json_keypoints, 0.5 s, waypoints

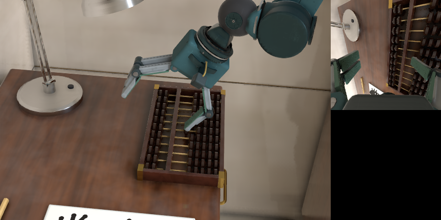R 601 375 71, 38 38 -84, -59 -60 -54, 163. Camera -205 1047 830, 61 -53 -59, -64 -77 4
{"arm": {"points": [555.0, 329.7, 172.2, 655.2, 430.2, 120.5, 546.1, 320.6, 21.7]}}

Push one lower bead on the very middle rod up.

{"arm": {"points": [575.6, 351.9, 180.1, 675.9, 452.7, 129.0, 566.9, 343.1, 29.5]}}
